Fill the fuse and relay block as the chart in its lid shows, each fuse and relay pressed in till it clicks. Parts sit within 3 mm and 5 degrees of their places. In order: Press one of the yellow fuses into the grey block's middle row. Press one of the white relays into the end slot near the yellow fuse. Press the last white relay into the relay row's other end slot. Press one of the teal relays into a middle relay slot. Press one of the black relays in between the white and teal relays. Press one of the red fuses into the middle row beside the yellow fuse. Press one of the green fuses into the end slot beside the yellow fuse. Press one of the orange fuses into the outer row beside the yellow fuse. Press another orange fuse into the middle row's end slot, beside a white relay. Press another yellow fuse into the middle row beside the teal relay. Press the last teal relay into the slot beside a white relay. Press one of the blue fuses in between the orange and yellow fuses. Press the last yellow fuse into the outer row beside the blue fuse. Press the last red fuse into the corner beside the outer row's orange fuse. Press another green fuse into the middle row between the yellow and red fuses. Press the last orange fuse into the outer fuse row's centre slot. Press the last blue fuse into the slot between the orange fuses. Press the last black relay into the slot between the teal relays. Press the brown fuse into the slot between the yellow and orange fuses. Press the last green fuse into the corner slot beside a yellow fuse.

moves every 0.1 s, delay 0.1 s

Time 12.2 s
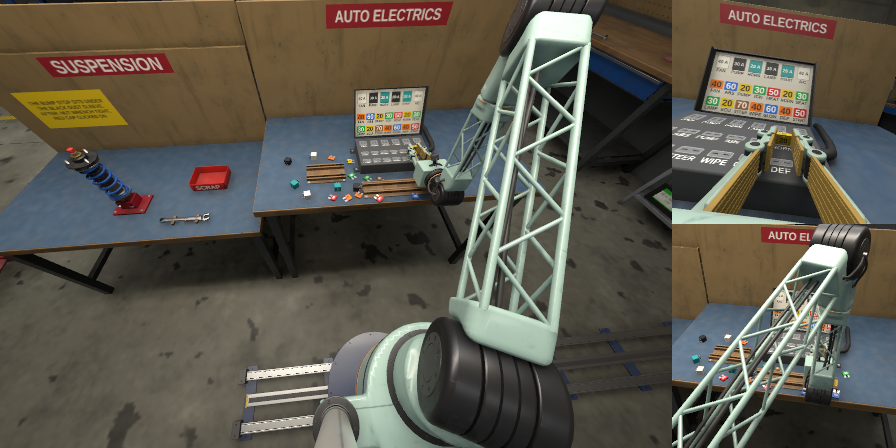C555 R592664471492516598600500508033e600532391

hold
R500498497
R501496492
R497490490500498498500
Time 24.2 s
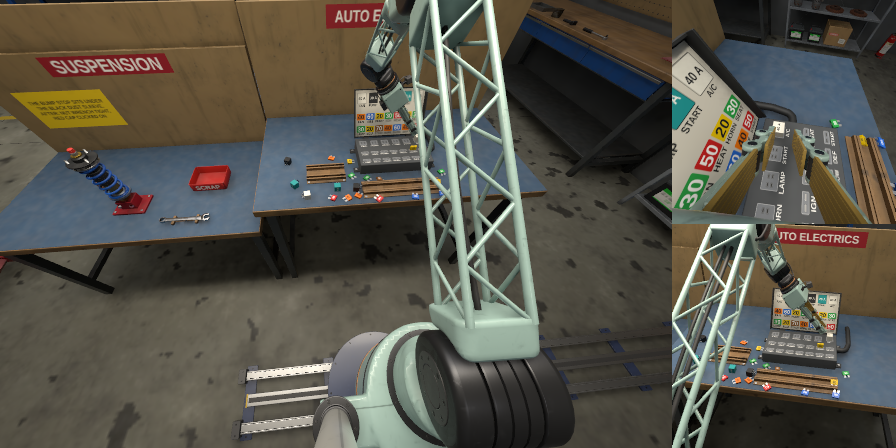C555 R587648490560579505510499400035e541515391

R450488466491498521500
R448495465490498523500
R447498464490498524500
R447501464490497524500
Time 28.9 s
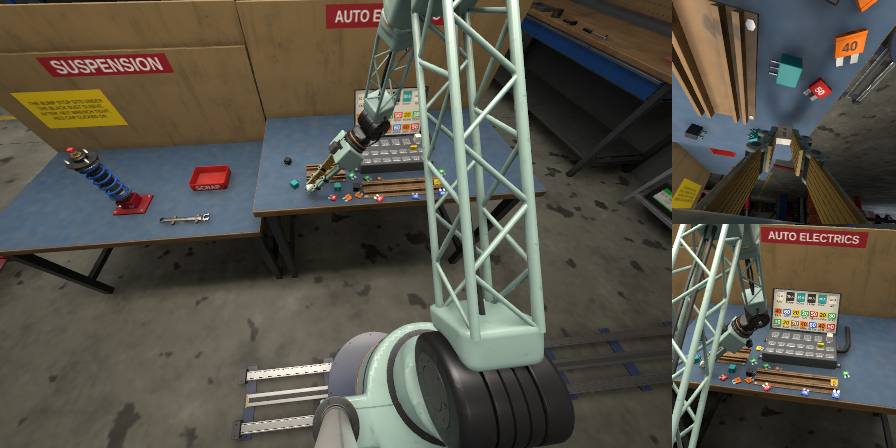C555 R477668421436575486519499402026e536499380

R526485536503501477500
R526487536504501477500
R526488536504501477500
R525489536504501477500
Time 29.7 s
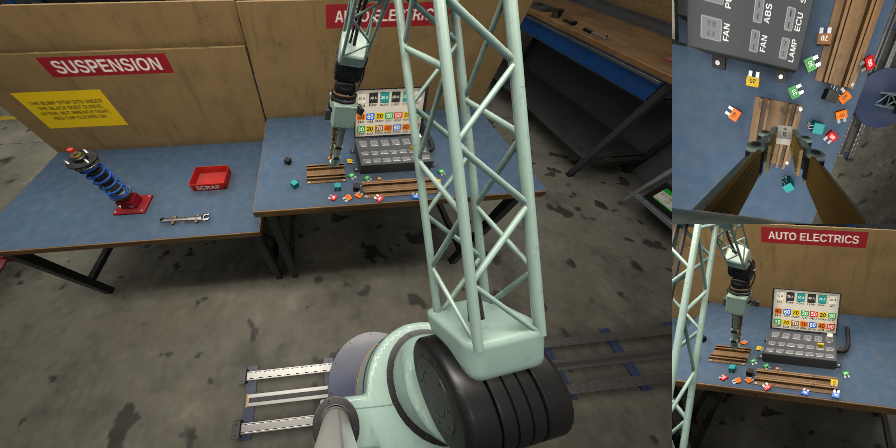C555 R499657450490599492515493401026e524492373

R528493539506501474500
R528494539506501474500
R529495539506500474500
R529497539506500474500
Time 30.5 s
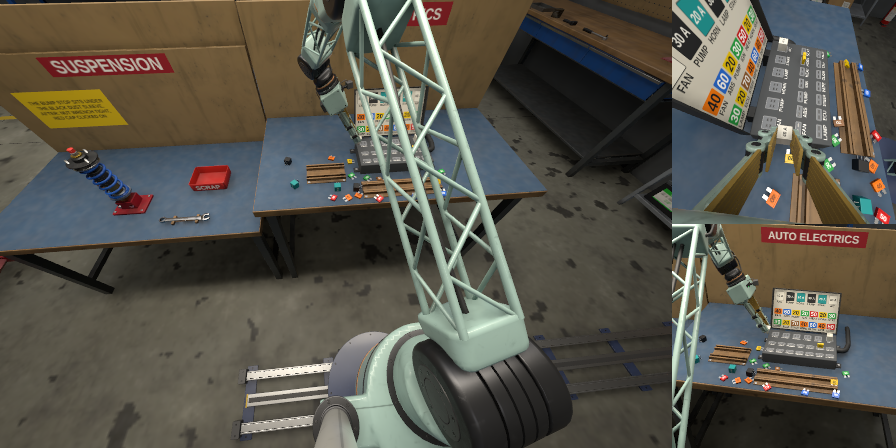C555 R523652482552585501508497400026e508516386

R512515517504499487500
R506511508503499493500
hold
R500500499501499499500
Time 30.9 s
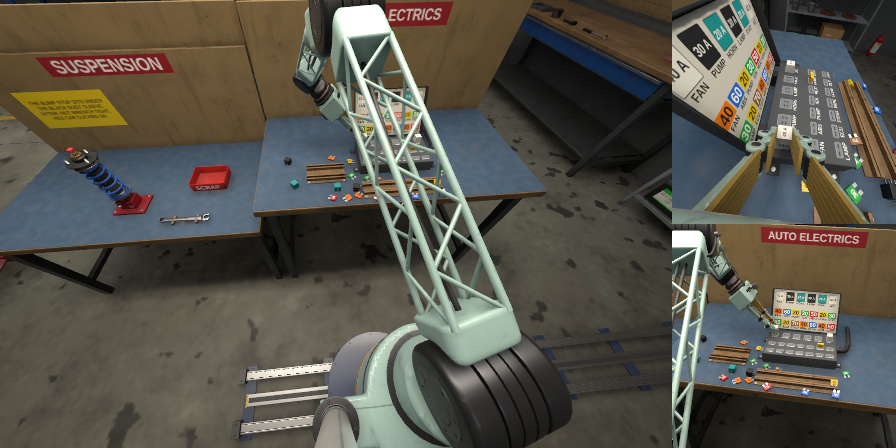C555 R529657489567574505508499400026e503530391

hold
hold
R500502500
R500504501
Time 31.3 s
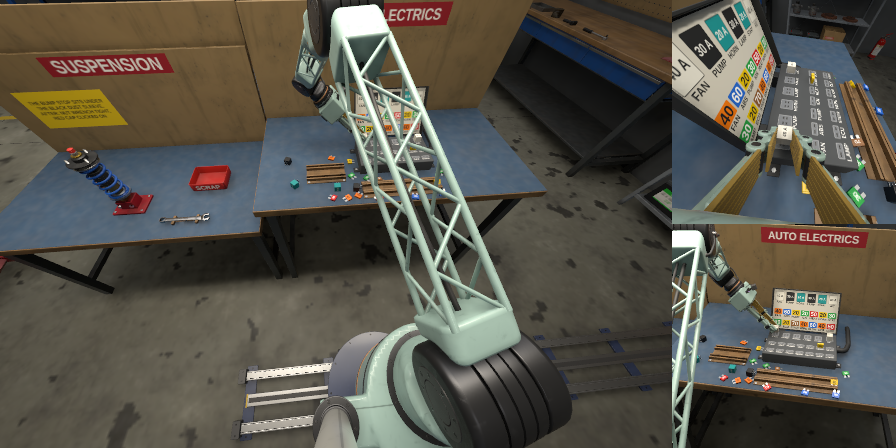C555 R529657490568573506509500400026e503530391

R500505501
R500505500
R500506500
R500506500
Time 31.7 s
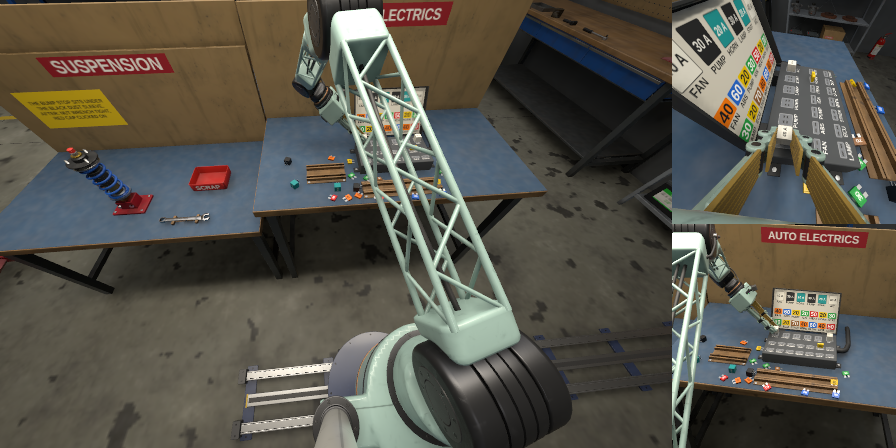C555 R529659490568573506508500400026e502531392

R500505500
hold
hold
R501506500500500502500
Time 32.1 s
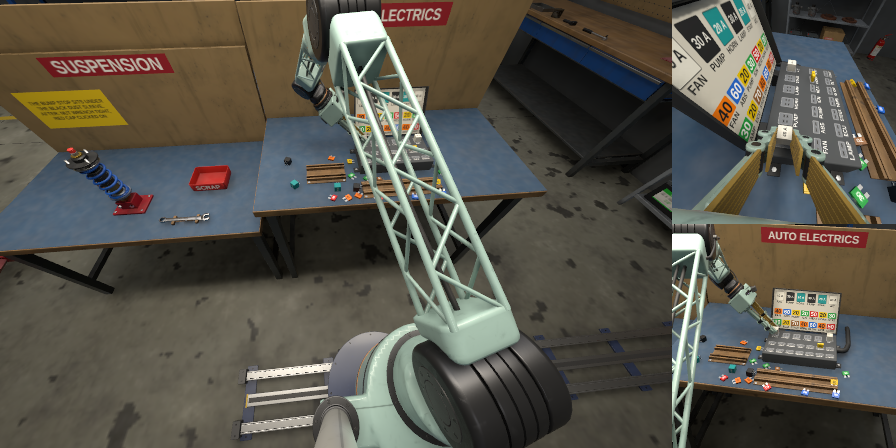C555 R529660490568573506508500400026e502532392

R501509500500500503500
R501516500500500504500
R501522500499500505500
R501522501
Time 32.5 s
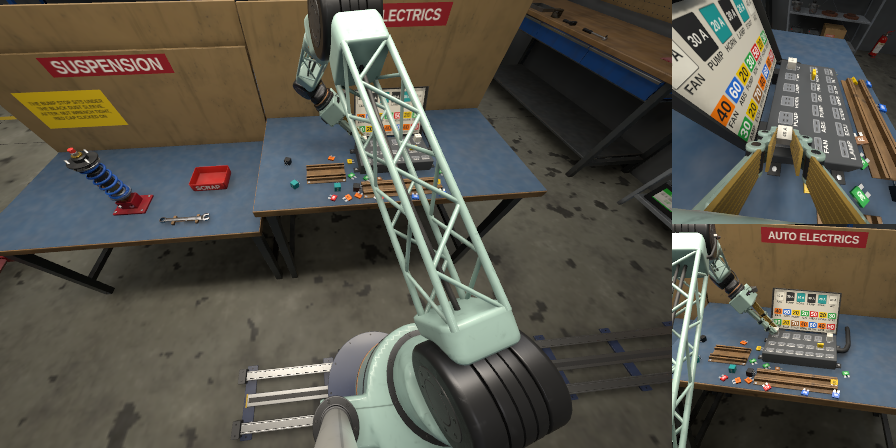C555 R529661490567574506508501400026e503531393

hold
R501509500500500500500
R500502500500500499500
R500500500
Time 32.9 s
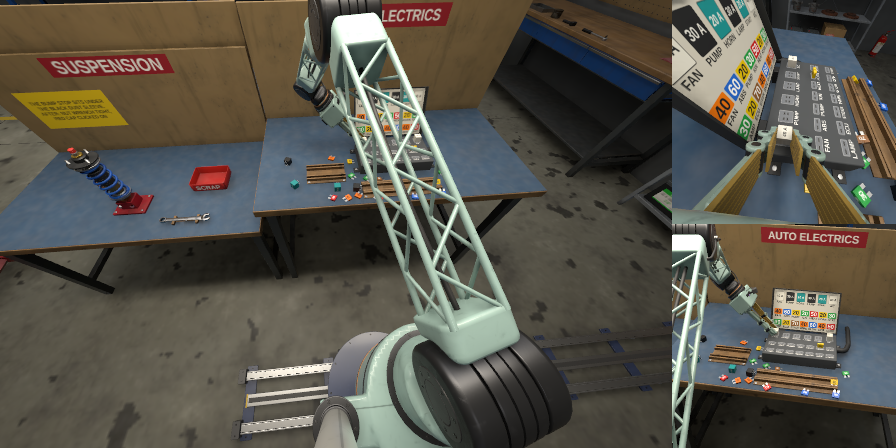C555 R529662490568573506508500400026e502533393

hold
R500500500500500500500
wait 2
R500500500500500500510
R500500500500500500508
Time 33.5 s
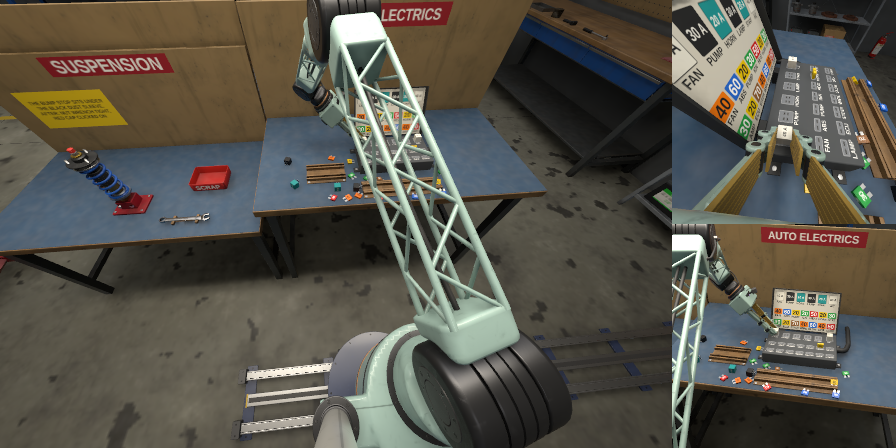C555 R529662490568573506508500400026e502533393

hold
hold
R500499500
R498494500
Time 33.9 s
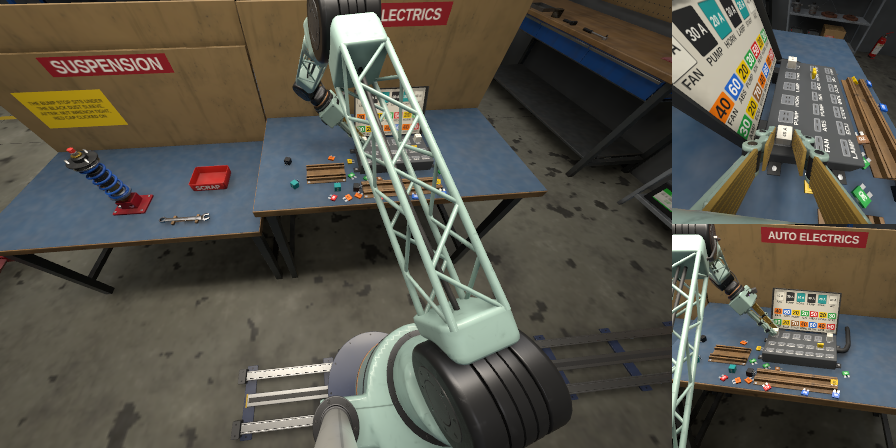C555 R529662490568573506508500400035e502533393

R496488500
R494480498502501501500
R493474495506503501500
R484469487514509501500
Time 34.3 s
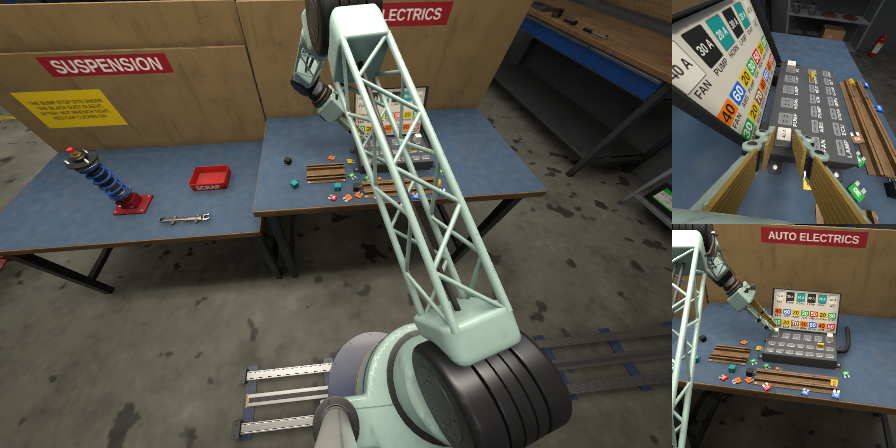C555 R527656489567573507507503400035e502529391

R474469480521515502503
R469476476524517502500
R469485475525518503500
R469493475525519504500
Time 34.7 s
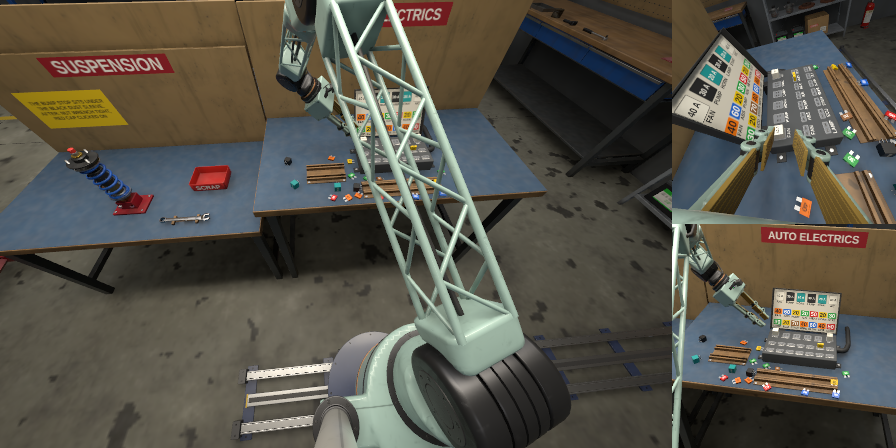C555 R517645481568572517487534407038e497515381

R469496474524519505500
R469499474524518506500
R469502474523518507500
R469503475523517508500
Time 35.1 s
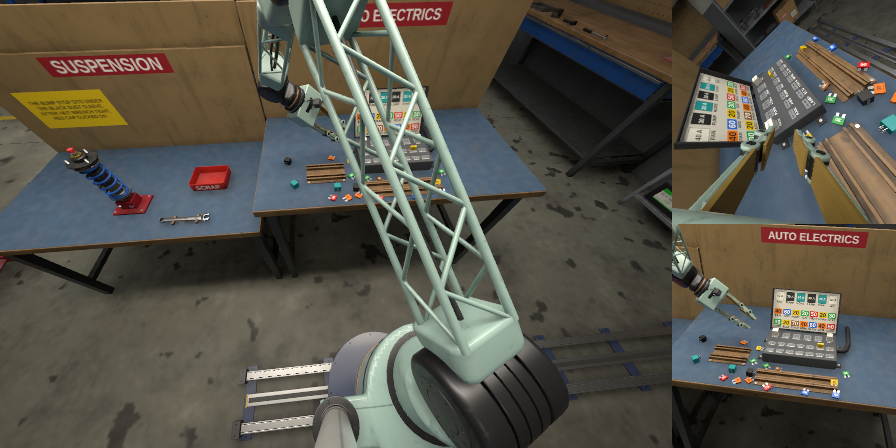C555 R503643470568569526462563432038e488507372

R469504475523517510500
R470505474523517511500
R470507475523517512500
R470509475522516512500
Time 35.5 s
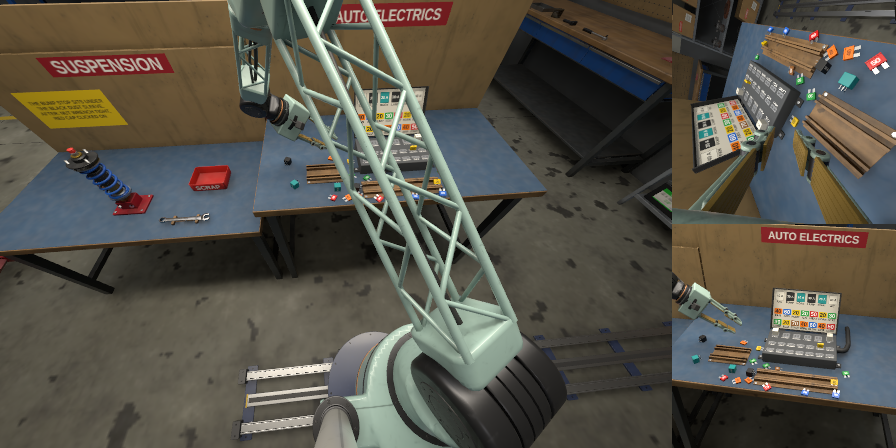C555 R490645459566567534440574469038e479502363

R469509475522516513500
R469510474521516514500
R470511475521516515500
R470513475520516516500
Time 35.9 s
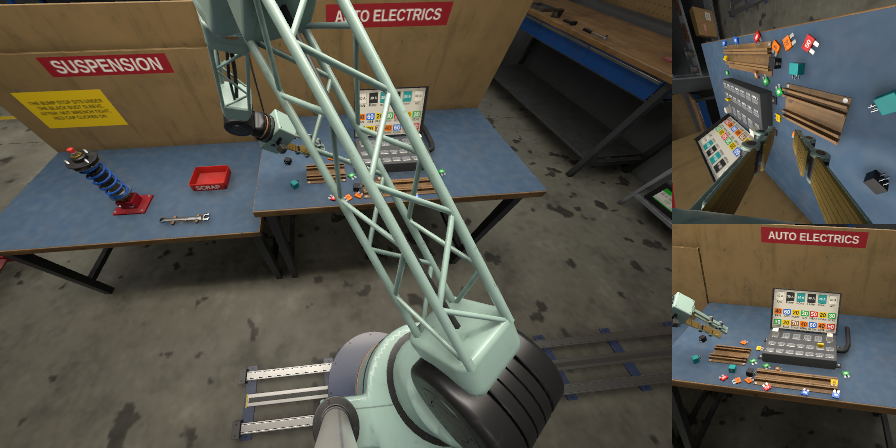C555 R477649449562566542424565509038e470500356

R470514474520516517500
R470515474519516518500
R470516475518516518500
R470519475517515519500
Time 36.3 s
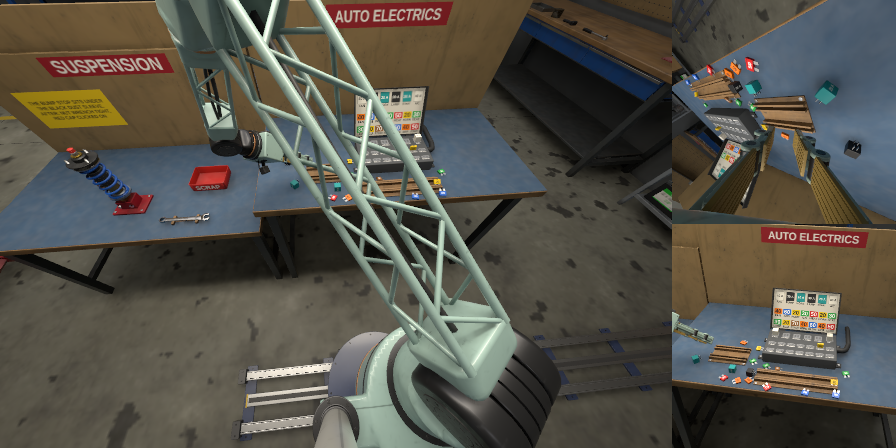C555 R464655438556567549418537544038e462500349

R470522475517515519500
R476522479513513516500
R482523486508510512500
R491517492504506507500
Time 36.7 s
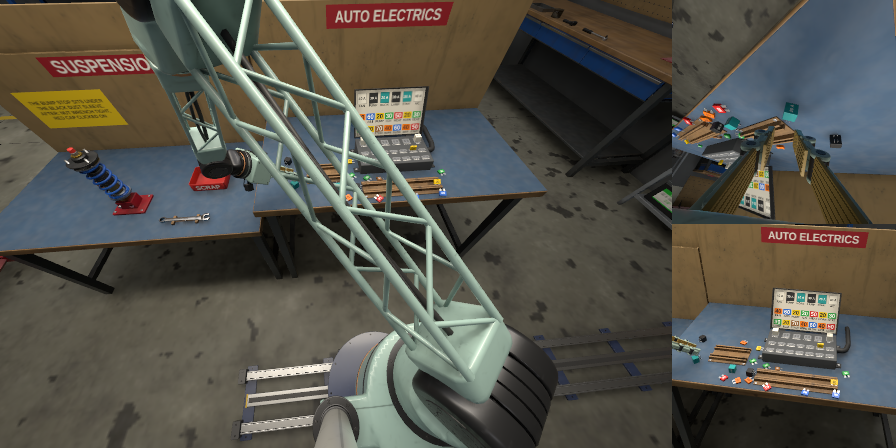C555 R452664428550567554424505565038e453504343

hold
R500501499
hold
R500500500
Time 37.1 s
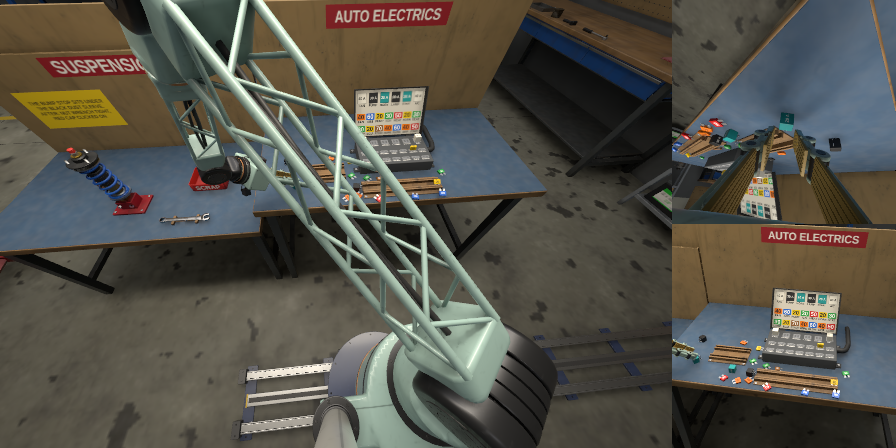C555 R451667427550568554426500568038e450506343

R500500501
R499501502500501500500
R499507502
R500514501
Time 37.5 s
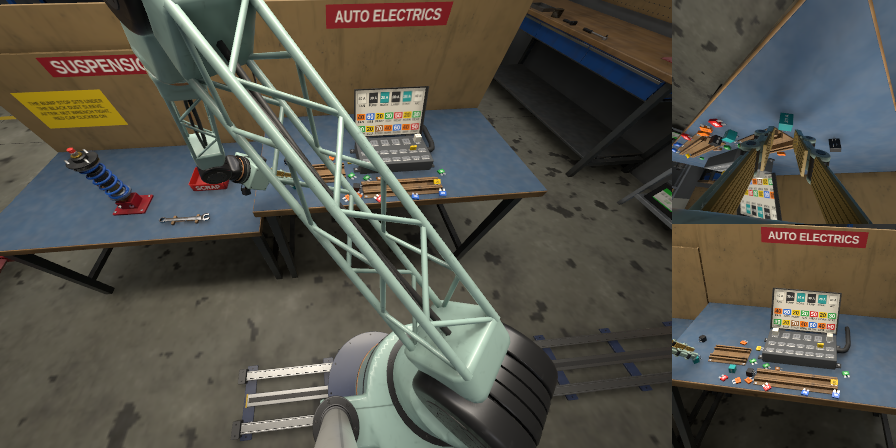C555 R451668427550568554427500568038e450506343

R500518500
R500517500500500500500
R500511500
R500505500
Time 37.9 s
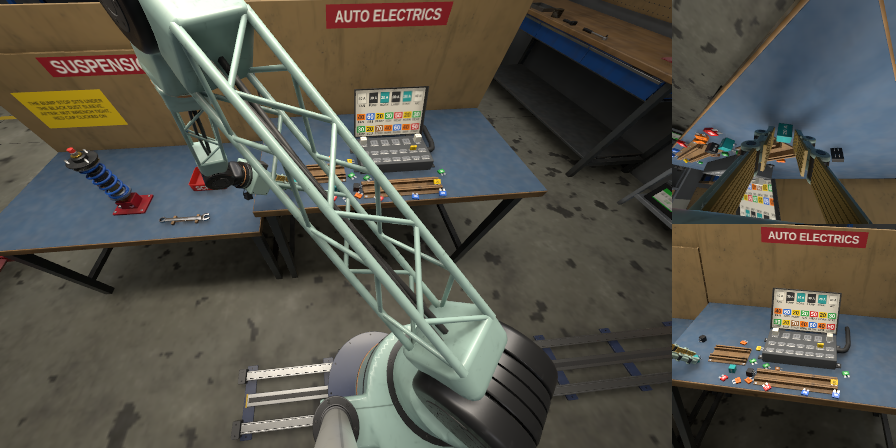C555 R451675428551568553427500569038e448512345

hold
hold
R500500500500500500479
hold
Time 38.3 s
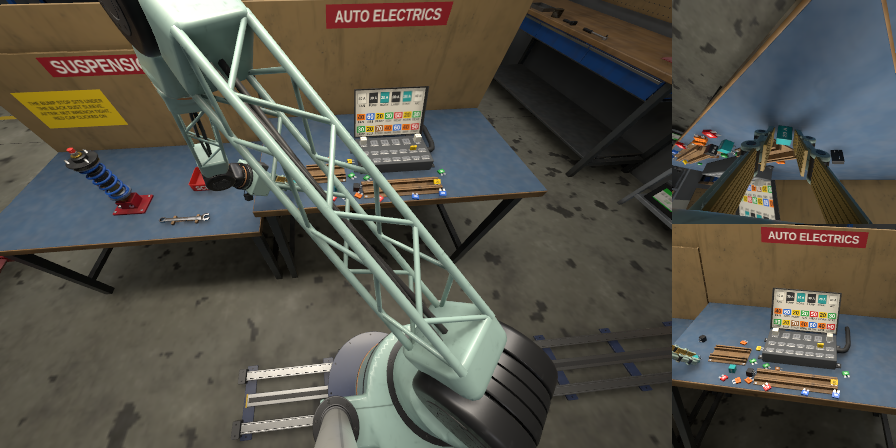C555 R451675427550568553427500569038e447513346

hold
hold
hold
hold
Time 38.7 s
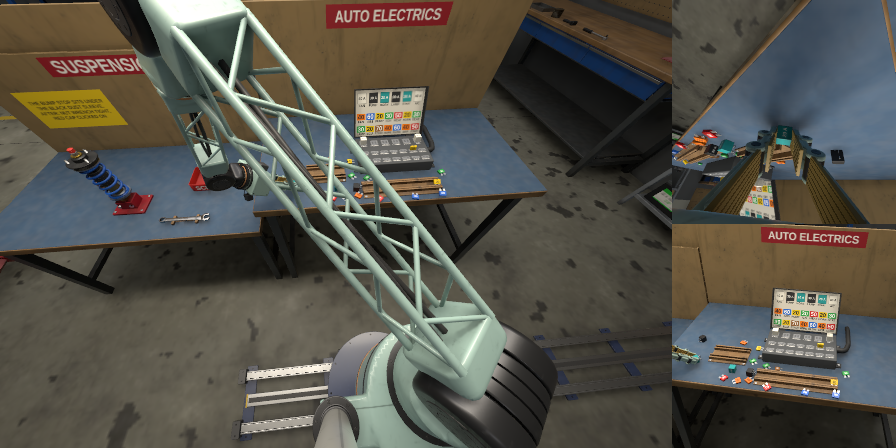C555 R451675427551568553427500569026e447513346

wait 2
R500496500
R501492501
R505484503497498498500
R512478508494495495500
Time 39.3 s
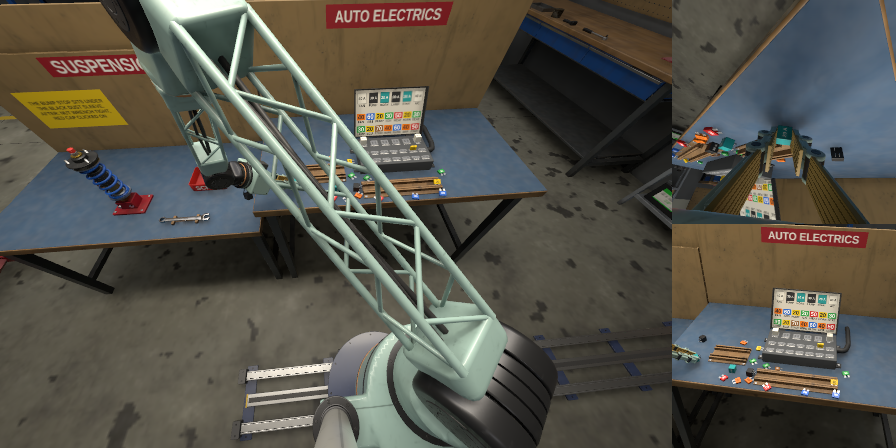C555 R451673428550568553427501568026e448511345

R524474515489491491500
R534474521484487487500
R540478525481485485500
R541481526481484485500
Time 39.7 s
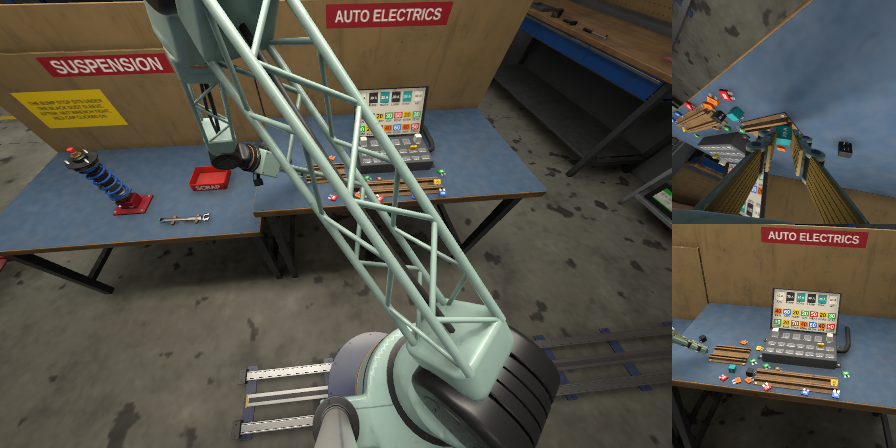C555 R462662434552570548419524553026e458503347

R541485526481483485500
R542487525480483485500
R541489526480483485500
R541490526480483486500
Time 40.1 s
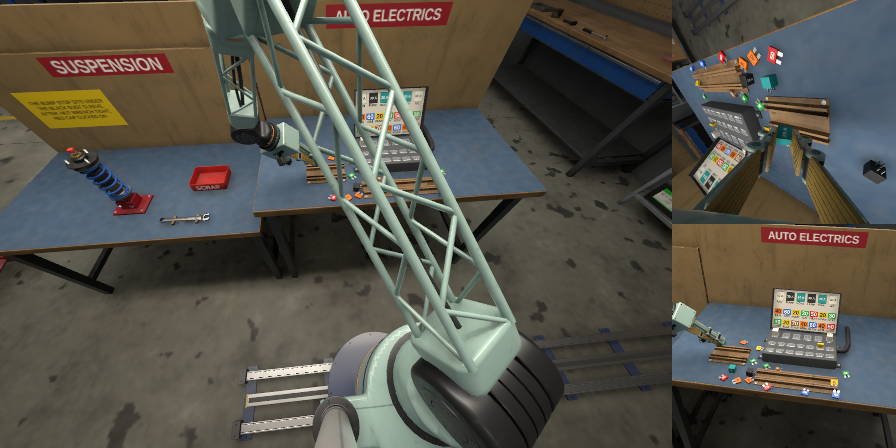C555 R480656445556573540417552521026e471499355

R541491526480482487500
R542492526480482487500
R542493526480482488500
R541494525479482489500
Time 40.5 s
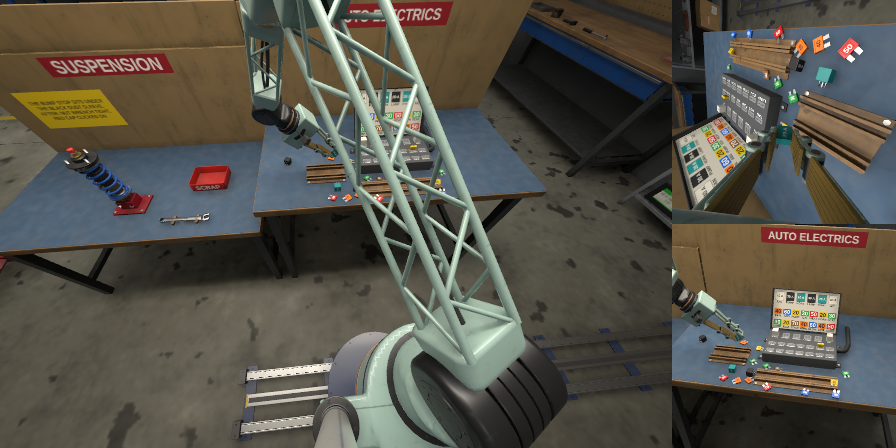C555 R498652456560574532428567481026e483499363

R541494525479482489500
R541495526479481490500
R541497526479481490500
R542497526478481491500
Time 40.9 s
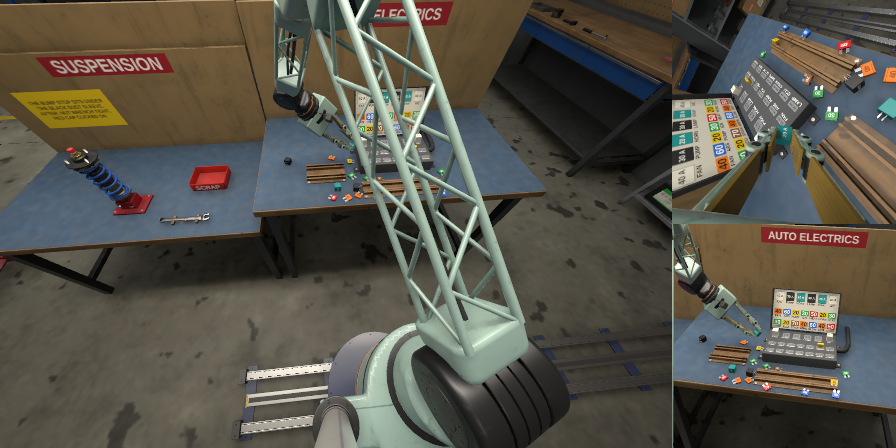C555 R516650467563574524448563442026e494502371

R542498526478481491500
R542499526478481492500
R542502527478481493500
R543503527477481493500
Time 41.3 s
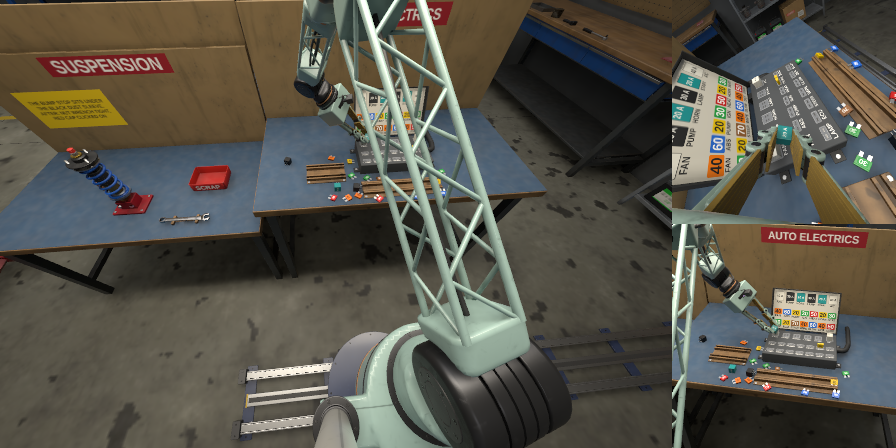C555 R534650478565575515473541413026e505508380

R543507527477481494500
R541510526478481494500
R534515521482483495500
R523518514488488497500
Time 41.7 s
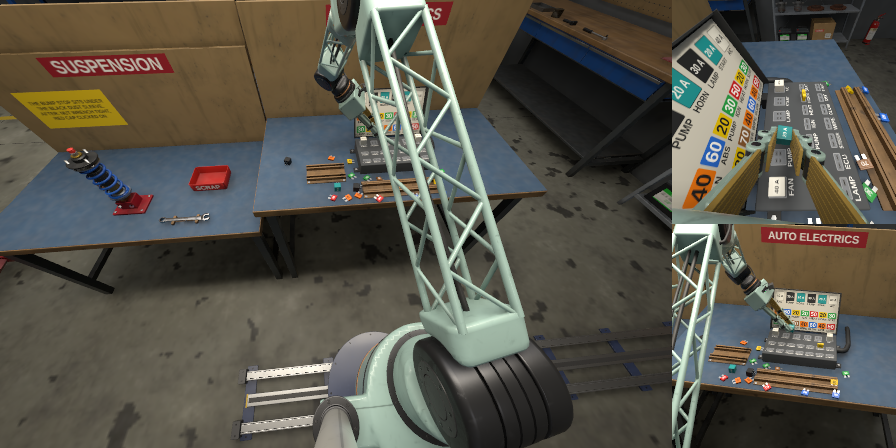C555 R552653489567574506500508400026e516519390

R512514507495493498500
hold
R499501500
R498499500500500500500
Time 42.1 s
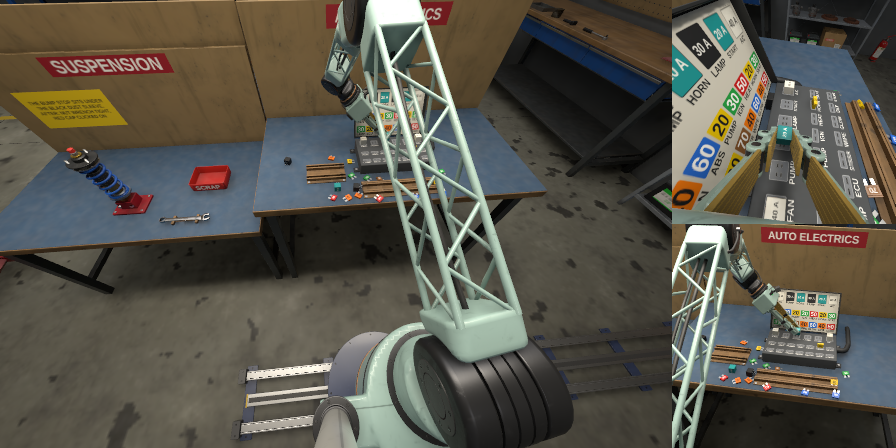C555 R556658492568573506509500400026e519526394

hold
hold
R500502500
R500504500
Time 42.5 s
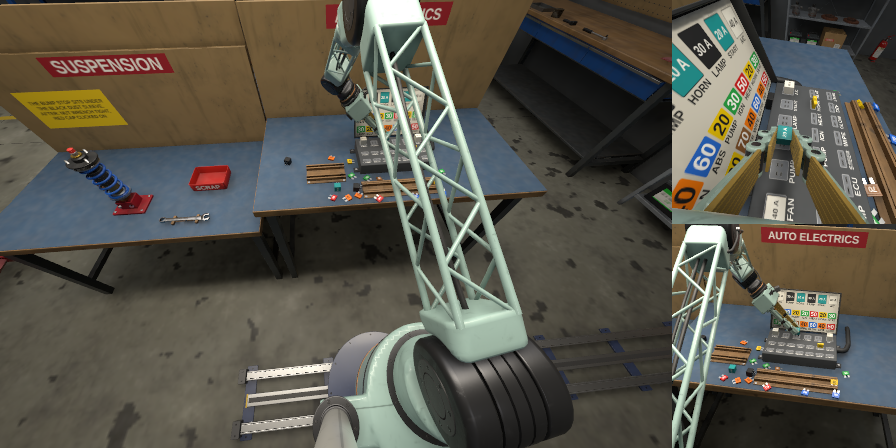C555 R556658492568573506508500400026e519526394

R500504500
R500504500
R500505500
R500506499
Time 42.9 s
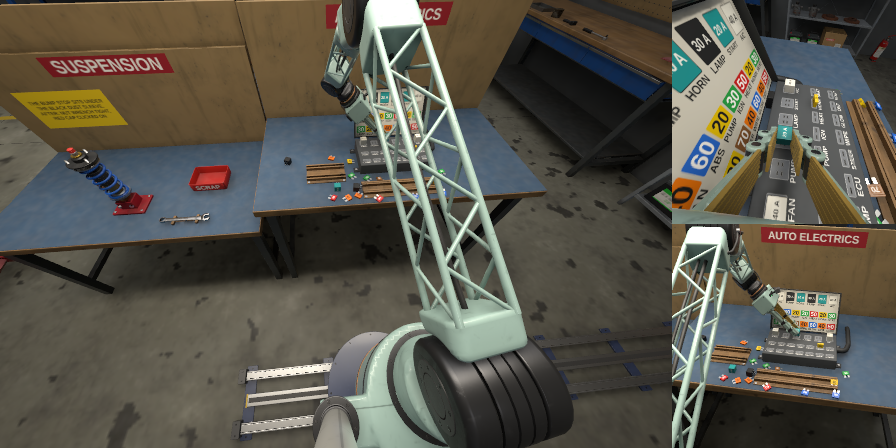C555 R556659492568573506508500400026e519527394

R500506500
hold
hold
R501504500
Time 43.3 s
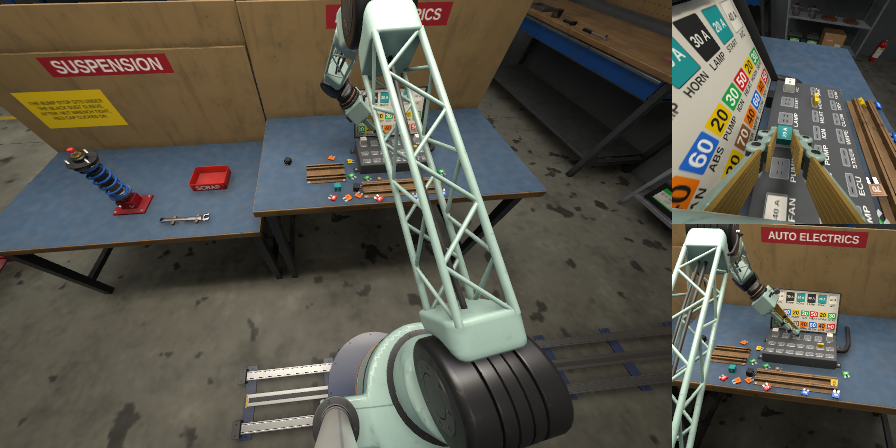C555 R556660492568573506508500400026e518528395

R501506500
R501509500500500502500
R501516500500500504500
R501522500499500505500
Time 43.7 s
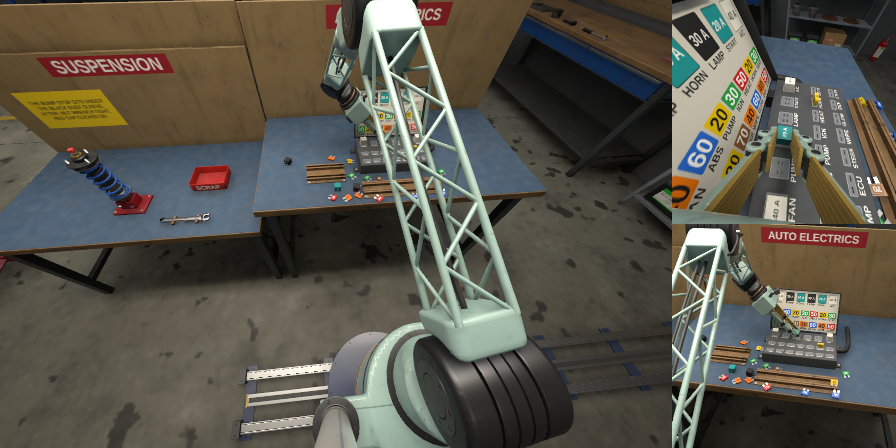C555 R556661492568573506508500400026e518528395

R501522500
R501518500
R501510500499500502500
R501503500500500500500
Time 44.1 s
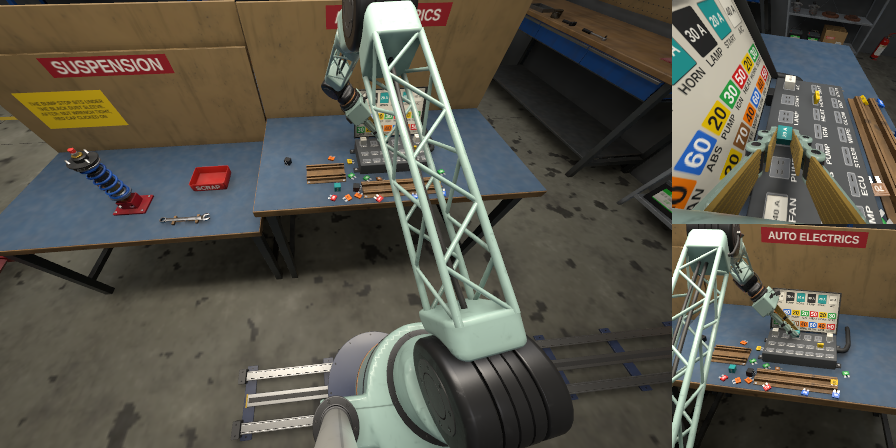C555 R556662493567574506508500400026e519529396

R500501500500500499500
hold
hold
R500501500500500499510
R500501500500500499508
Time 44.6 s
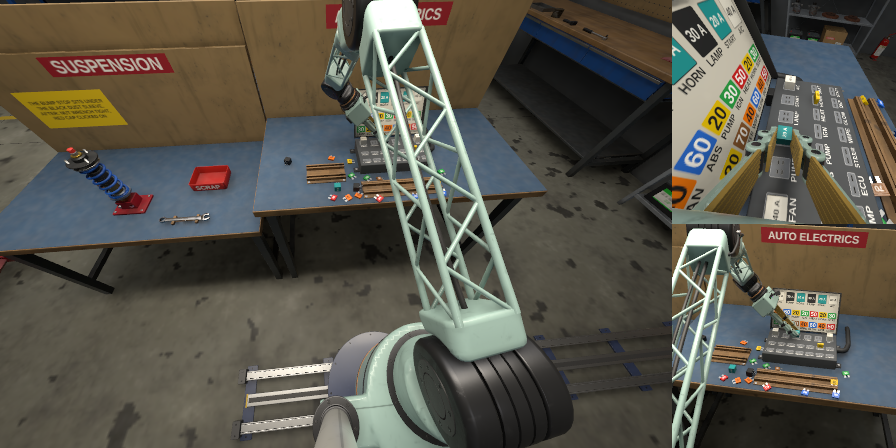C555 R556662492568574506508500400026e518528395

hold
hold
R500499500
R498494499
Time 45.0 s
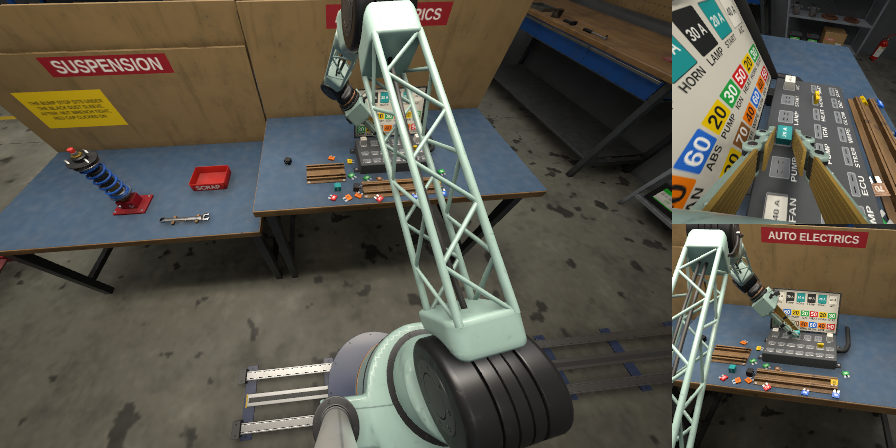C555 R556662492568573506508500400035e518529395

R496488499
R495479498502502501500
R495473495506505501500
R492469486514514502500
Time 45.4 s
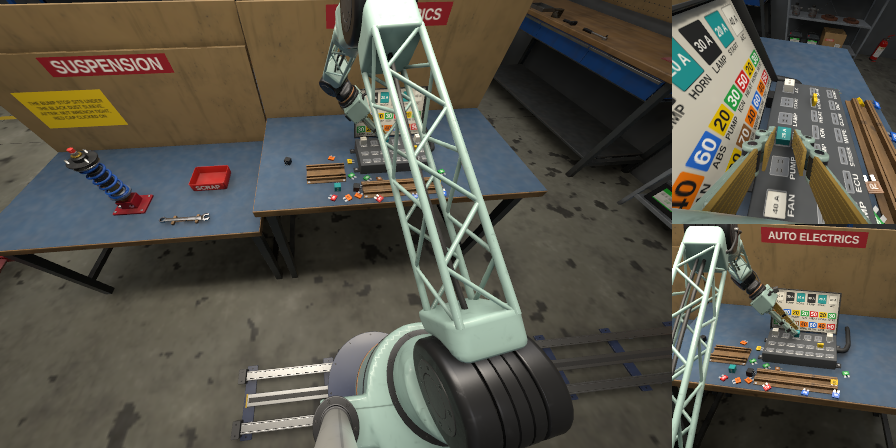C555 R555657491568573506507502400035e518525393

R487469479522523503503
R485477475525528503500
R485486473524529503500
R485494473523529503500
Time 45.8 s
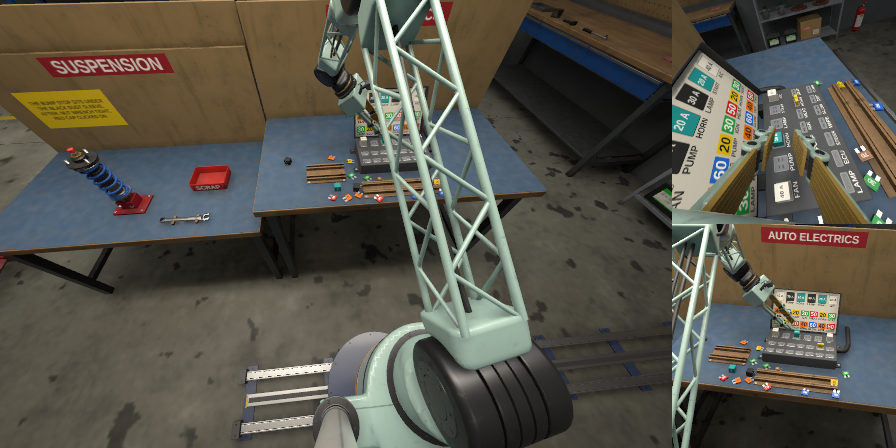C555 R550645484567573509479530407038e516512385

R486496473523529503500
R485499473523529503500
R485502474523530503500
R485503474523530503500
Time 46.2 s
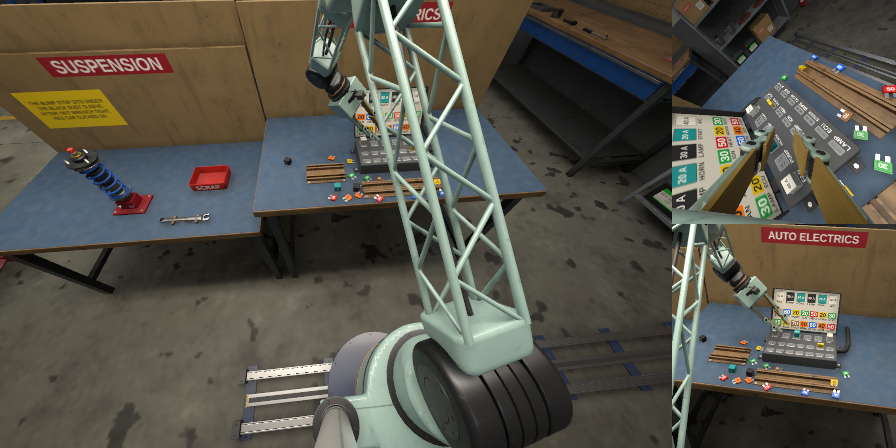C555 R544643472568573508445557439038e512505379

R486506474523529502500
R485506474522528501500
R485507474522528501500
R487508474522528502500
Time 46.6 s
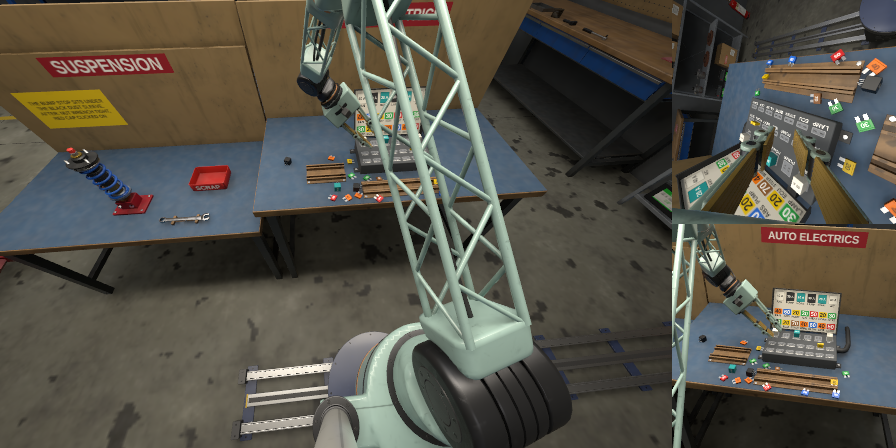C555 R537645462568573506428568490038e507502376

R487509474522527501500
R486510475522527501500
R486512475522527501500
R486512474522527500500
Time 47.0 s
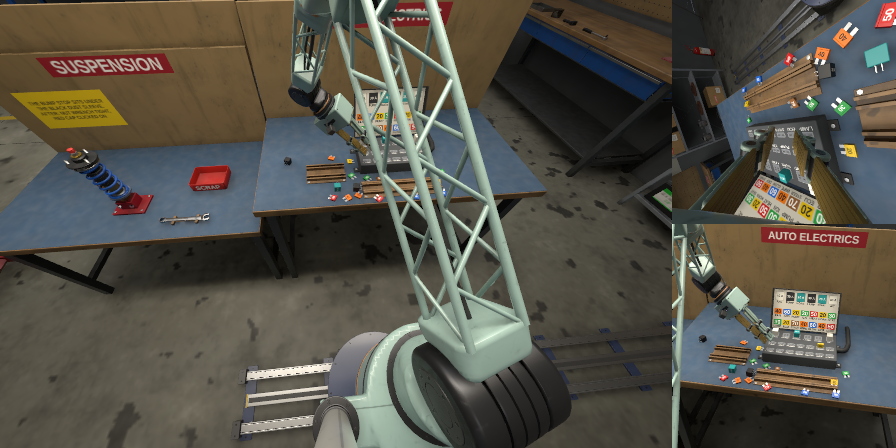C555 R531648450569572503433562541038e502500373

R487513474522527500500
R486514475522527500500
R486514474522527500500
R486516475523526499500
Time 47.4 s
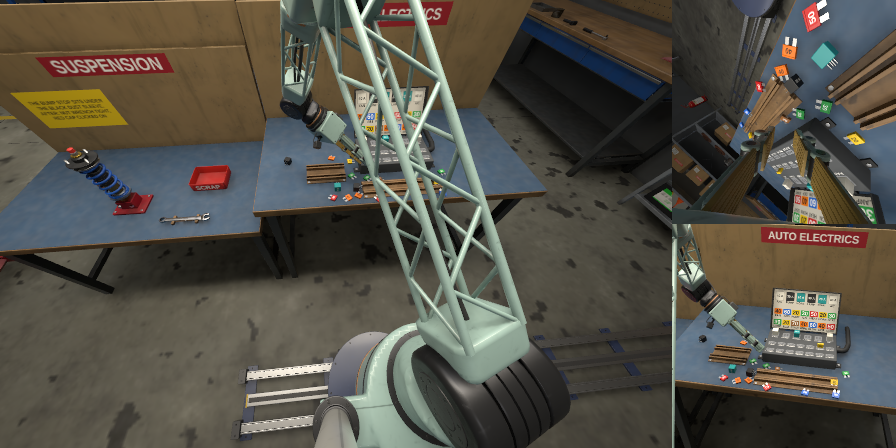C555 R525654440570571501458541581038e496501371

R486519474523526498500
R487522475522525498500
R490524481516519498500
R494521487510513499500
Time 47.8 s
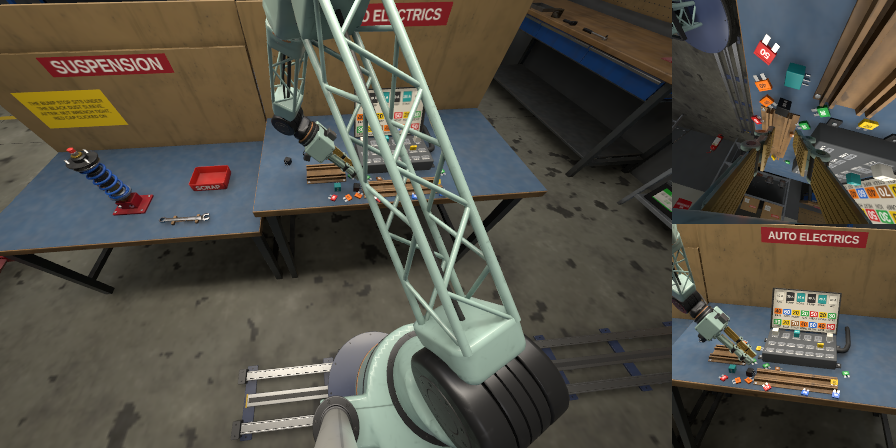C555 R519662429572569499493509599038e488505371

R497512494
hold
hold
hold
